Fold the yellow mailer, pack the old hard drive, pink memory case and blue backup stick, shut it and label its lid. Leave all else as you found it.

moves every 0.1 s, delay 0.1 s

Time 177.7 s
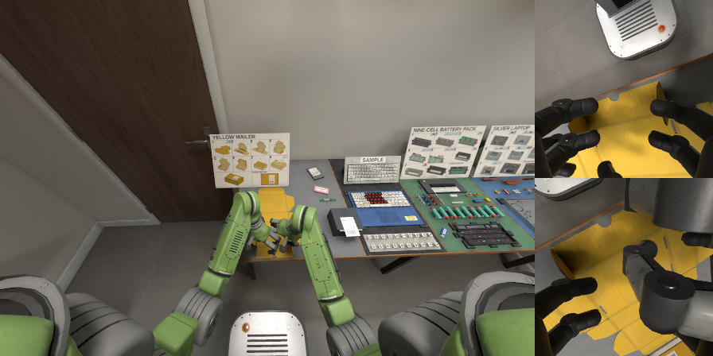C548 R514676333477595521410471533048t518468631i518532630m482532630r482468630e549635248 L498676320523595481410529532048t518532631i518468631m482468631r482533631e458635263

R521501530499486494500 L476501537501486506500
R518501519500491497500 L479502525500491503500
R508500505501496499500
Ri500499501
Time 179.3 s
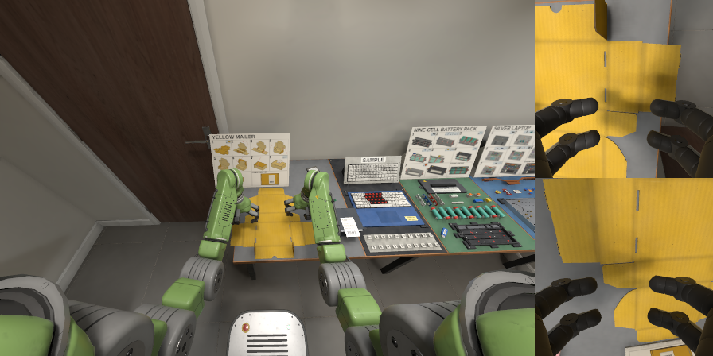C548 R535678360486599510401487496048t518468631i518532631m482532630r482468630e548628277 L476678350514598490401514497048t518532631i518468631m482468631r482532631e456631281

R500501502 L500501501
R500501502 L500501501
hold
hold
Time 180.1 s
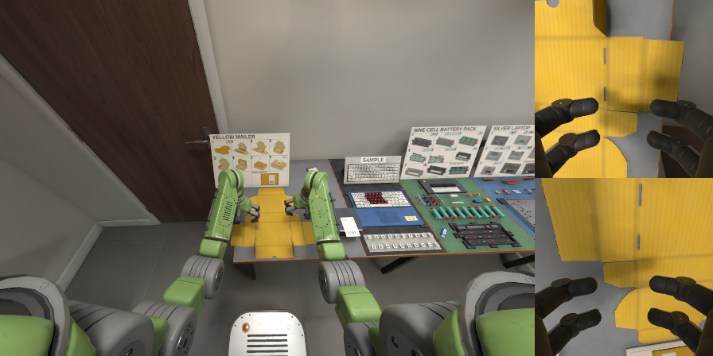C548 R536683363486599510401487496048t518468631i518532631m482532630r482468630e548628282 L477684353514598490401514496048t518532631i518468631m482468631r482532631e457631285

R503531512 L503531511
R501525504 L502524504
R499518499502500500500 L501518499
R495509497 L504510498
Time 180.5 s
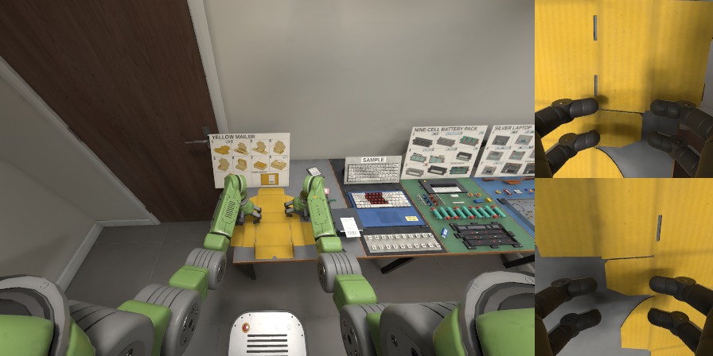C549 R537696366486599509401486496048t518468631i518532631m482532630r482468630e548629282 L478696356514598489401514496048t518532631i518468631m482468631r482532631e457631286

R491503498 L508503499
R490502499 L509502499
R492501500 L508502499r500501501
Rt500502500 L505501499
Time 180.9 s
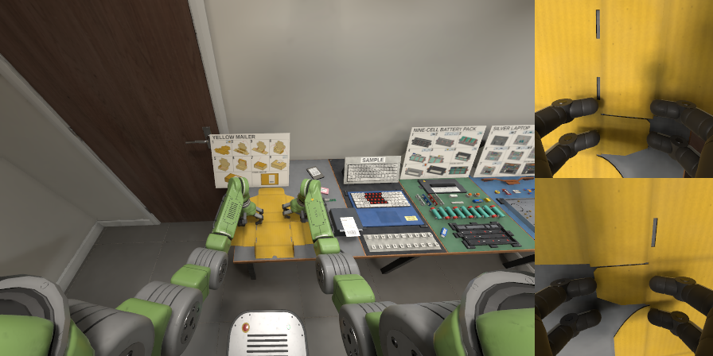C548 R534697367486598511401487496050t518466630i518532631m482532630r482468630e547630284 L480697357514599491401513495048t518532631i518468631m482468631r482533630e458631288

R496500499t500504500 L500500499r500497501
R490500499t500505500 L491501498r500495501
R481500498t500506500 L483501497r500494501
R476500497t500507500 L479501496
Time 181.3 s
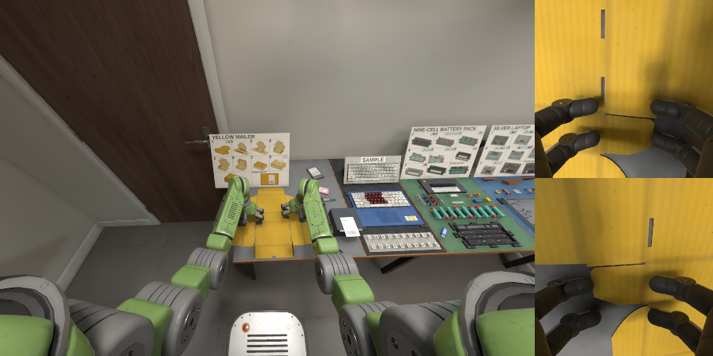C548 R532697367486598511401487496051t518464631i518532631m482532630r482468630e546630284 L479697357514599491401513495048t518532631i518468631m482468631r482535631e458631287

R475501497 L478501497r500494501
R475501497t500508500 L478501497r500494500
R477501497 L480502497r500493500
R485500498t500508499 L488501497r500493499
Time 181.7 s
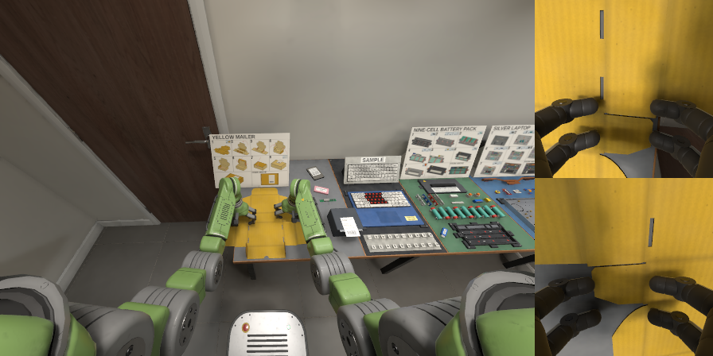C548 R523697367487598511401487496051t518465632i518532631m482532630r482468630e544630284 L470697357514599491401513495048t518532631i518468631m482468631r482535631e455632286

R494500499500500500500 L496500498r500492499
R498502499500501493500t500507499
R498504499500502487500 L502498498r500491498
R497503499500502490500 L503490498500503497500
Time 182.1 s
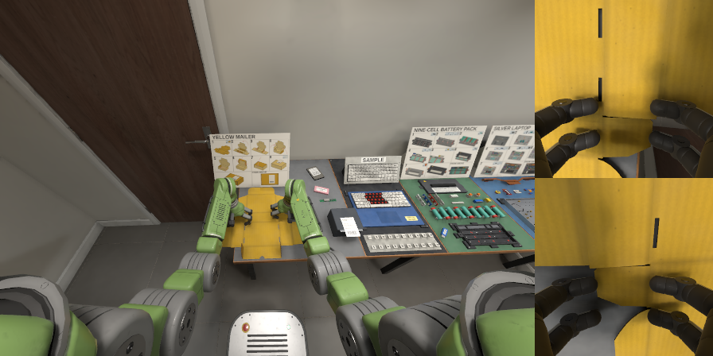C548 R521697366491599511400491496048t518468632i518532631m482532630r482468630e542629284 L467697356514599491401514495048t518532631i518468631m482468631r482535632e453632285

Rt500506498 L504480498500506494500r500490497
Rt500506498 L508477498499510494500
R498501498501500500500 L514479497499513496500r500488496
Ri500501501 L520482497499516496500r500486496
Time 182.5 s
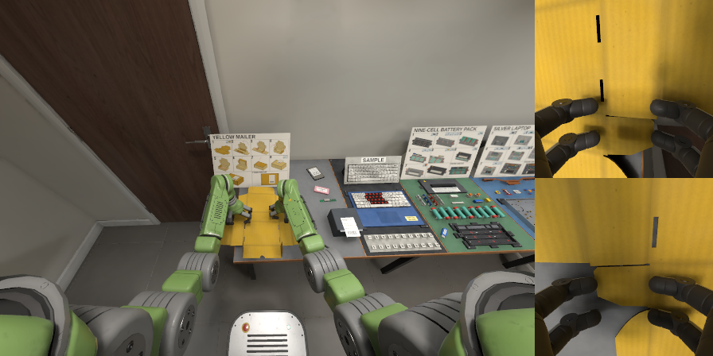C548 R521698367500599511400500498048t518467632i518531630m482532630r482468630e540628285 L468691356518598489402519503048t518532631i518468631m482468631r482538632e453632285

R499501498500500500500 L522486496499518496500r500484495
Ri500503502 L524492496498519494500r500480493
R499503499500500501500 L526499497497519492500m500499502r500476491
R500504499500499507500i500504503m500501501 L527508498498518493500m500499502r500472489
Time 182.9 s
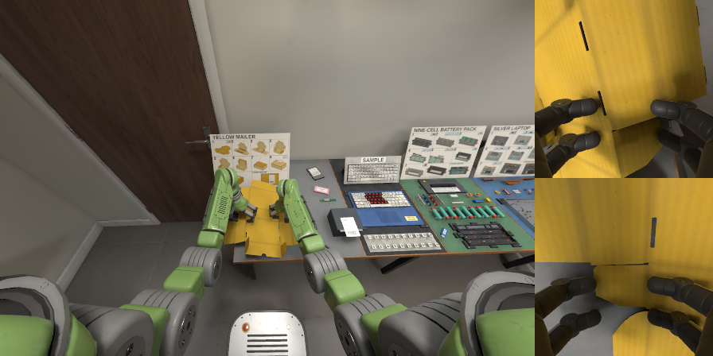C548 R521697367499599511400499497047t519467633i518529629m482531630r482468630e540629285 L475685355521596483406525524049t518532631i518468629m482469629r482546635e455629289

R501504498499499512500i500505503 L525516499499515496500t500498501i500504502m500503500r500480498
R501503498499499510500 L519524499501509499500t500496501i500509502m500507499r500483498
R499501498500500504500i500503501 L513527498t500494500i500509500r500499503
R493501498i500499499 L507517498t500494498
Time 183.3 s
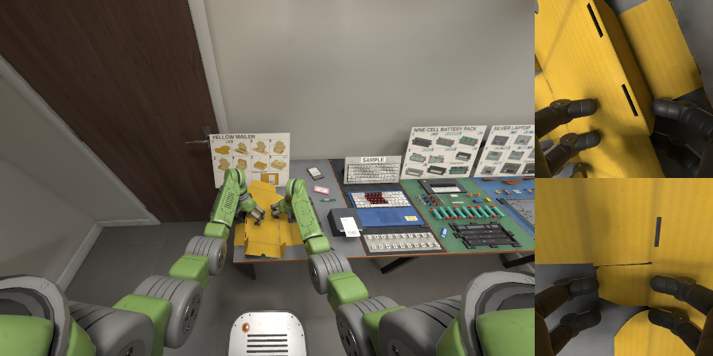C548 R521697366486598510401486496048t518470630i518534632m482532631r482468630e543629284 L484692354525593475415534540047t518533632i518470628m482471629r482534634e458626294

R489500498 L503510496i500502501m500501501r500493499
R491492498500502503500t500506500 L502506497t500500499
R494484499500505505500 Lm500499502r500492499
R492479501500509506500 Lt500501500i500499503m500498502r500493499
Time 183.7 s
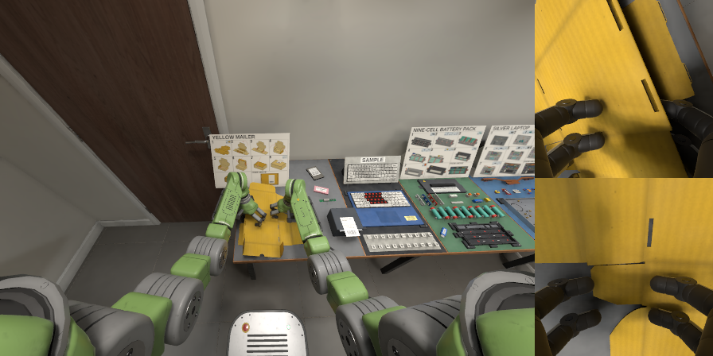C548 R519696367485598511401486497053t518463633i518533631m482532631r482468630e542629285 L484694355525594476415533541041t518529631i518473627m482473628r482538635e458626294

R488478501500513506500t500512498 Li500498503m500498502r500495499
R482482502500516505500 Lm500497502
R478489501500518505500t500515497 Lt500501501i500497504r500495500
R476496500501518507500t500512499 Li500497503r500495500
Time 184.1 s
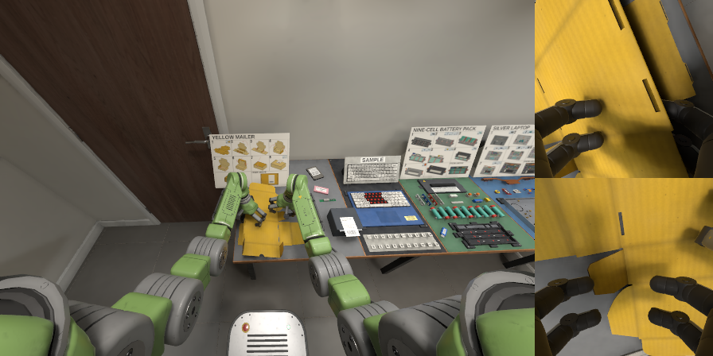C548 R516687368481597515403479513051t518465632i518533631m482532631r482468630e542629284 L484694355525594476415533540042t518531631i518472627m482472628r482538635e458627294

R478502501502518508500 Lm500498501r500496500
R480504502503516507500t500500501 Lt500501499i500496504m500497502r500494495
R482512500502514506500t500498501 Lr500494494
R487521499502508504500t500496501 Li500496505r500493494
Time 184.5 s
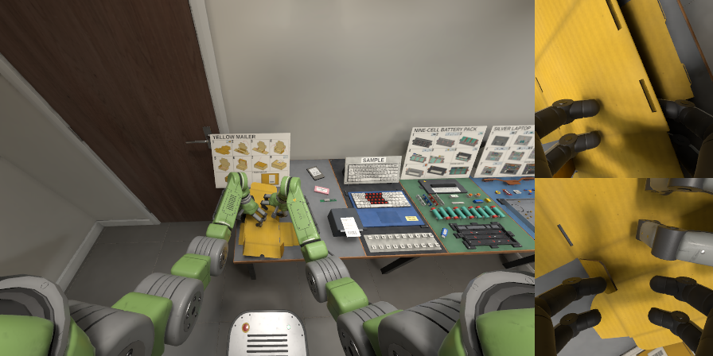C548 R507686368477595522412470536040t518476632i518533631m482532631r482468630e541631280 L485694355525594476415533541046t518531632i518470627m482469629r482536634e459626294

R492525499t500495501 Li500496505m500498502r500493494
R496517499t500494501 Li500496505m500499502
R497512497500500500500t500493503 Li500497505r500491495
Rt500492504 Li500498505m500500502r500489496
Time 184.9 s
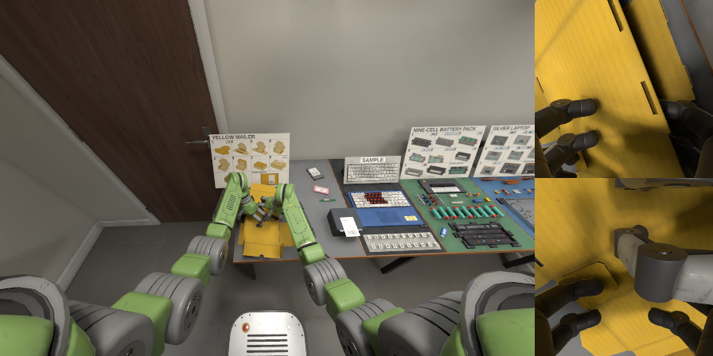C548 R503693370476594525415467542042t518474628i518533631m482532631r482468630e539632280 L485695355525594475415534540049t518532631i518467629m482467630r482538631e458626295

Lr500488496
R499511496 Lm500501502r500487496
Li500500504r500487495
Lm500502501r500487495
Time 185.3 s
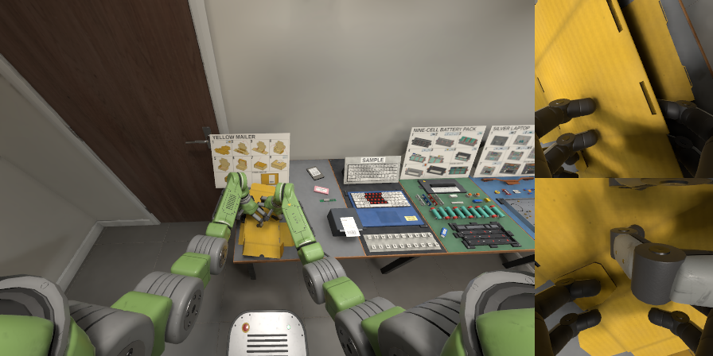C548 R503693370476594525415468542045t518472627i518533631m482532631r482468630e539632281 L485694355526593475415535540050t518532631i518466630m482466631r482536631e458626295

Lm500503501r500486495
Li500501504r500485495
Rt500494506
R500507496 L501501498i500502504m500504500r500484494
R501490496 L499485498m500505500
R503471495t500499505i500497499m500497499r500503500 L497466498i500503503m500505499r500483494
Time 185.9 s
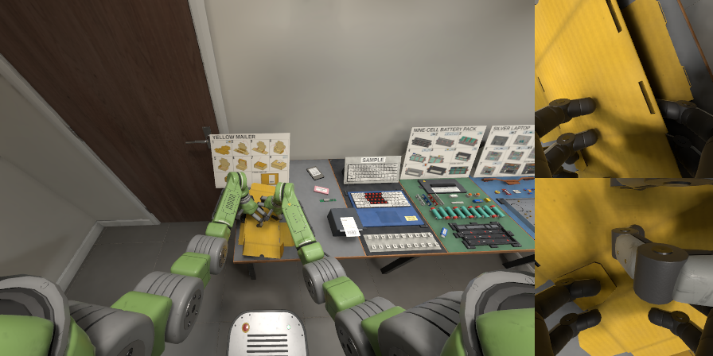C548 R503692369476594524415468542045t518471628i518533631m482532631r482468630e539632280 L485694354526593474415535540051t518532631i518465632m482466632r482535631e458626295

R504462492500496500500t500507502i500491500m500491500r500508500 L493458497503498502500i500505500r500485494
R505466487499492498500t500511499i500488500m500488500r500512500 L490463494503494502500i500506498m500501499r500491496
R505480482497487497500t500511499i500488500m500488500r500512500 L487477493504490503500i500504497r500496498
R504491479496484496500t500509499i500488500m500488500r500512500 L485489494504486504500i500501497m500500499r500501500
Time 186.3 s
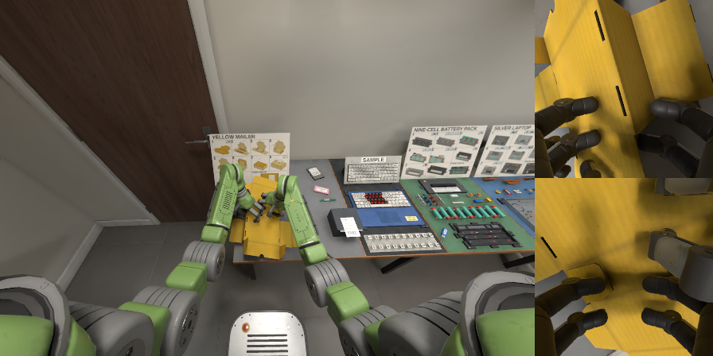C548 R504679365476595521412469536030t518477631i518523631m482523631r482477631e540631278 L481679353525595480412531536048t518532631i518468633m482469631r482520626e457627290

R503497478495483495500i500495500m500495500r500505500 L484496494503484504500m500499500r500509504
R504498478495483495500t500505500i500495500m500495500r500505500 L484497495503484503500i500498499r500511505
R503498476495482496500t500499498i500492496m500492496r500508496 L483497494504484503500m500498500r500510504
R503498475495483495500t500498500i500498500m500498500r500502500 L482497492504484503500m500499500
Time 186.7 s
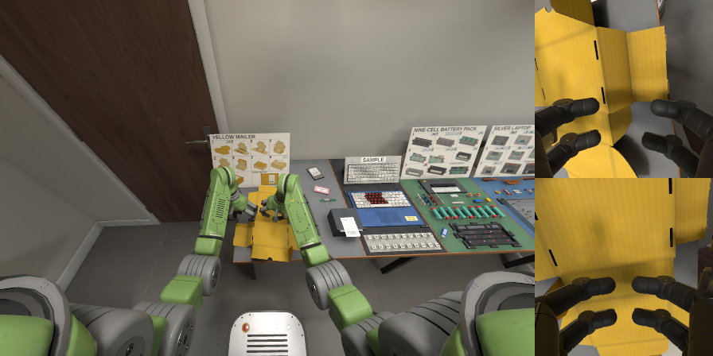C548 R506678355478597509404477515013t518485631i518515631m482515631r482486630e541630276 L474677351524597491405525516048t518532631i518468631m482469631r482528629e454631282

R498501468495486493500t500499500i500499500m500499500 L476499488504485504500
R494503464496490492500t500507497i500491496m500491496r500509496 L468503484503488504500
R495502475498494494500t500502501i500501501m500501501r500499501 L462508481501493504500
Rt500503500i500497499m500497499r500503499 L462510481500498503500
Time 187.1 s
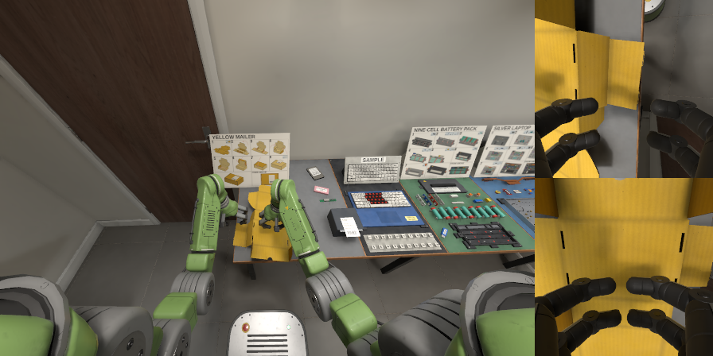C548 R505678343486599501401487499004t518487628i518508628m482508628r482492628e540629272 L463677346520598501402520498049t518532631i518468631m482468631r482532630e451635273

R500500499t500499502i500506503m500505503r500495503 L476507488500500502500
hold
hold
hold
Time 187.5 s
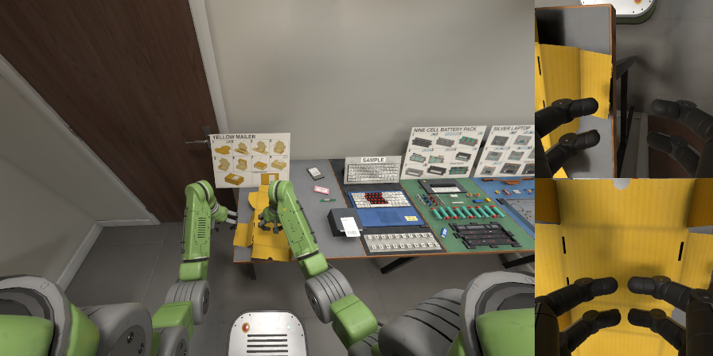C548 R505678342488599500401488498009t518487630i518512630m482512631r482488631e540629271 L454680343518598501402518497049t518532631i518468631m482468631r482532631e449636267

Rm500501500r500499500
hold
R500499498 L500499498
R500499497 L500499497
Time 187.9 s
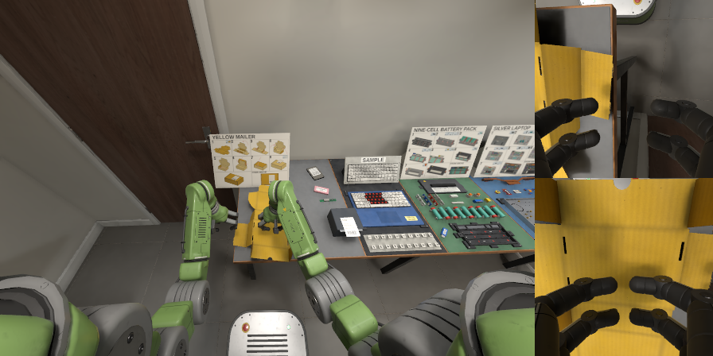C548 R504678342488599500401488498010t518487631i518513631m482513631r482487631e540629271 L454680343518598501402518497049t518532631i518468631m482468631r482532631e449636267

hold
R501499498
hold
hold
R508505495500501498500t500497500i500503500m500503500r500497500
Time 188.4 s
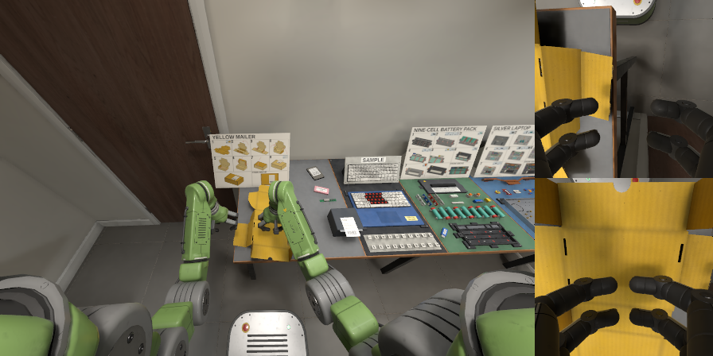C548 R505678341488599500401488498010t518487631i518513631m482513631r482487631e540629270 L454679342518598501402518497049t518532631i518468631m482468631r482532631e449636267

R515510490500502496500t500491500i500509500m500509500r500491500
R518513487500503495500t500488500i500512500m500513500r500487500
R518513487500503494500m500510500
R515513489500503495500
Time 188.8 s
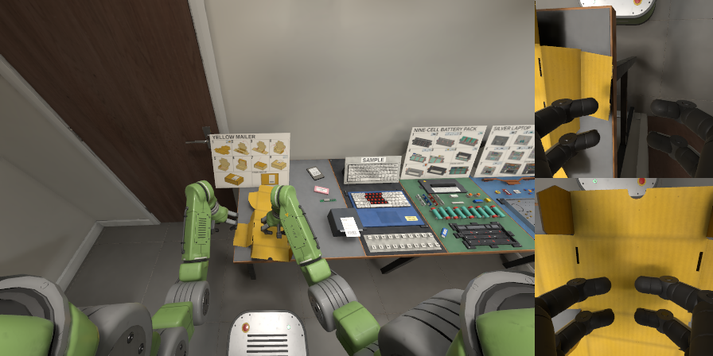C548 R511682337493600500400493501029t518477631i518522631m482522631r482478631e542631265 L454679342518598501402518497049t518532631i518468631m482468631r482532631e449636267

R511514492500502496500
R507514496
R503513498 L502499500
R501511499 L510498507501501500500
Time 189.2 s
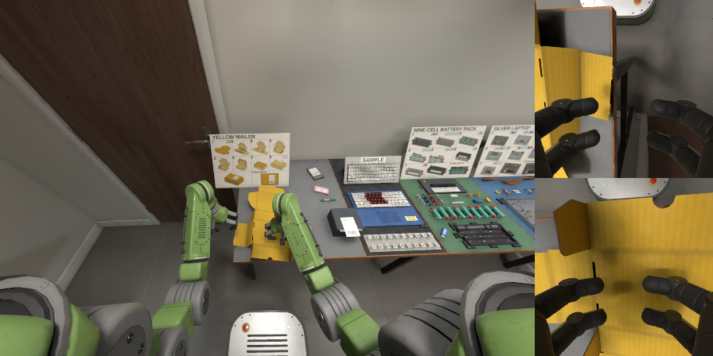C548 R515688335498600500400498503035t518474631i518526631m482526631r482474631e543633263 L454679342518598501402518497049t518532631i518468631m482468631r482532631e449637267

R502511499 L519498514502501501500
R504510499 L524498517503501501500
R507509499 L525497517503502501500
R508508498 L524497517503502501500
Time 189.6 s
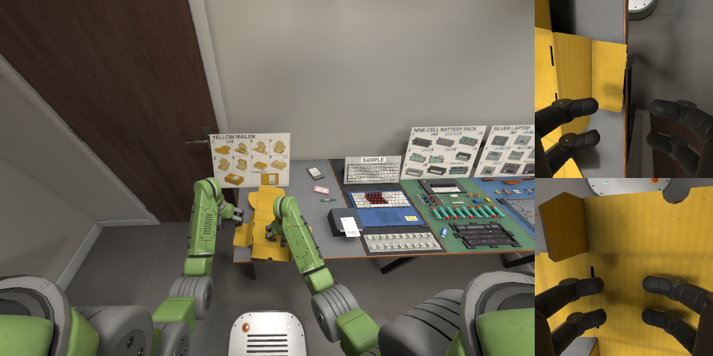C548 R516693335498600500400498503035t518474631i518526631m482526631r482474631e543634263 L461679347517599503401517499049t518532631i518468631m482468631r482532631e451636271

R508507498 L524497517504501501500
R506508499 L524497517504501500500
R504509499 L523497517503502500500
R503510499 L523497517503502501500
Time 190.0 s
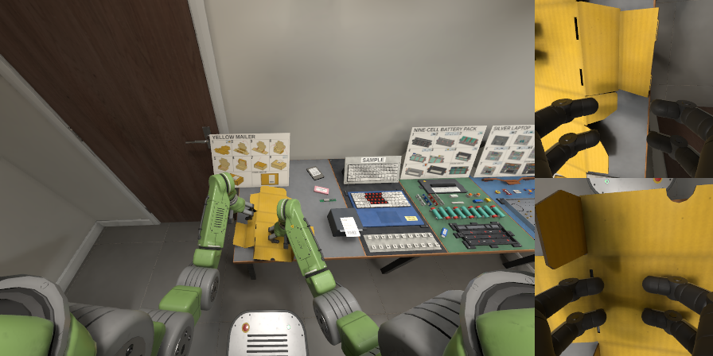C548 R519696335498600500400498503035t518474631i518526631m482526631r482474631e544635262 L471678355515599506401515502049t518532631i518468631m482468631r482532631e454635277

R502510499m500501500 L522497516503501501500
R501507499i500501500 L514498510
hold
hold
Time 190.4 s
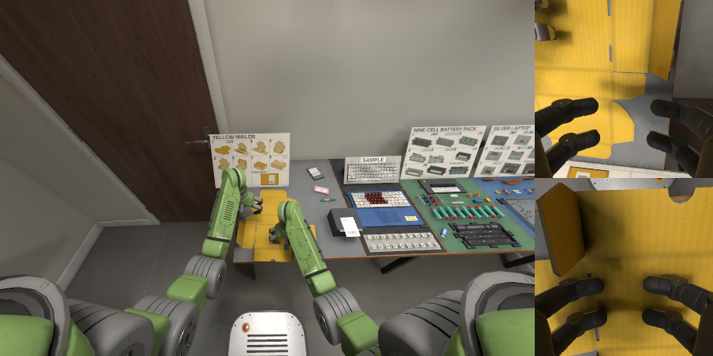C548 R519699335498600501400498503035t518475630i518526630m482526630r482475629e544636262 L479678362514599509401514504049t518532631i518468631m482468631r482532631e458632283

L499499499501501500500
Rt500499502m500500501r500499502
Ri500500501
Rr500498502 L501500500
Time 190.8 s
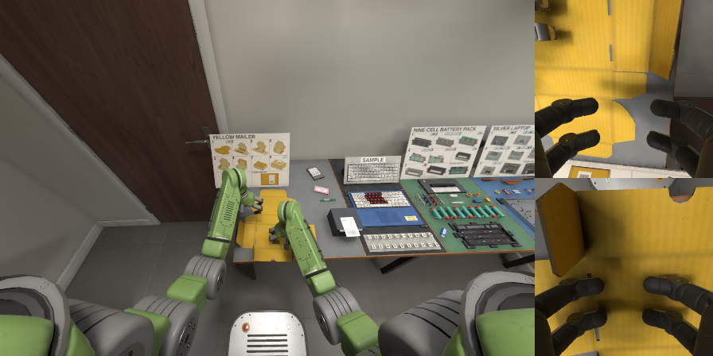C548 R519699335498600501400498503035t518475630i518526630m482526630r482475629e544636262 L479677362514598510401514505049t518532631i518468631m482468631r482532631e458633282

hold
Rt500499502r500498502 L499510502500499500500
L497528506
Rt500498503r500498503 L497538508
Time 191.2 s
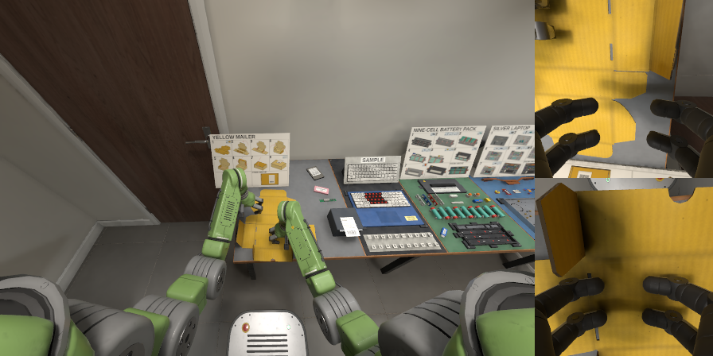C548 R519699336498600501400498503035t518474630i518526630m482526630r482475630e544636262 L479679363514599510401514504049t518532631i518468631m482468631r482532631e458633282

L498536507
Ri500501502 L499530504
L500524501
Rr500497503 L502515500501499500500
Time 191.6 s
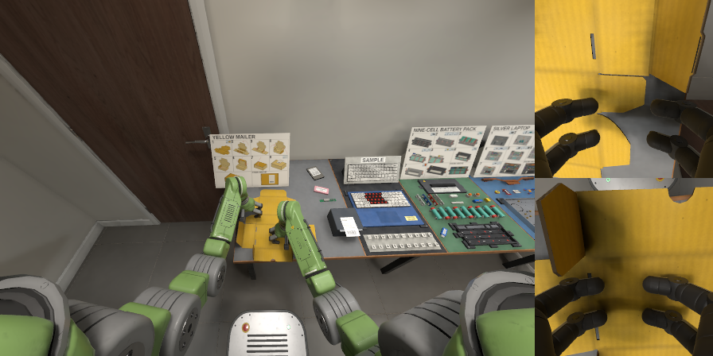C548 R519699335499600501400499503035t518474630i518526631m482526631r482475630e544636262 L479694365514599509401514504049t518532631i518468631m482468631r482532631e458633284

Ri500501501 L506506500
L508503499
L507502498
Rt500498502 L505501498
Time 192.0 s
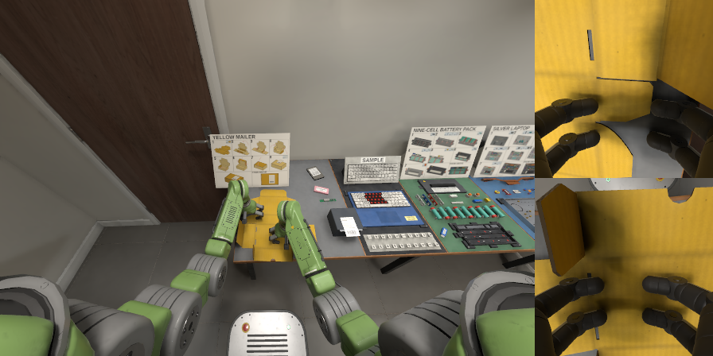C548 R519698336499600501400499503035t518474631i518525631m482526631r482474631e544636262 L481698366513599510401513503050t518533630i518468631m482468631r482532631e458634284

Rr500497502 L503500498t500498501
Ri500502501 L502497498499500498500t500496501
L503491499499500497500t500495500
Rt500498502 L504486499500499496500
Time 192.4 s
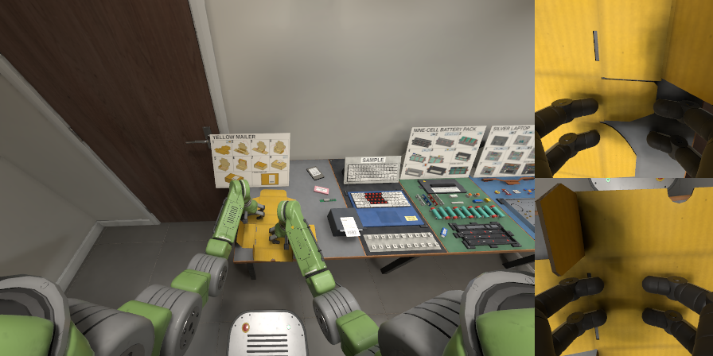C548 R519698336499600501400499503035t518474631i518525631m482526631r482474631e544636262 L481697366514599510401514504052t518535632i518468631m482468631r482532631e459633284

L506485499500498496500t500494498
L508486499500497496500
L510486499500497497500t500493498
L510490498499497498500t500493498
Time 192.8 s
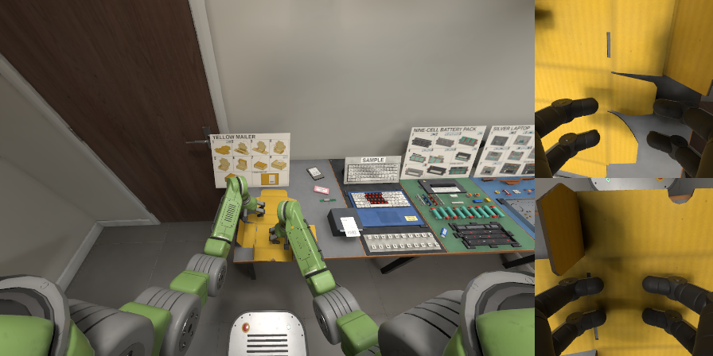C548 R520698336499600501400499503035t518474631i518525631m482526631r482474631e545636262 L483691366519598511402519502051t518535632i518468631m482468631r482532631e458633284

Ri500503500 Lt500493498
L504501498
hold
Lt500497501
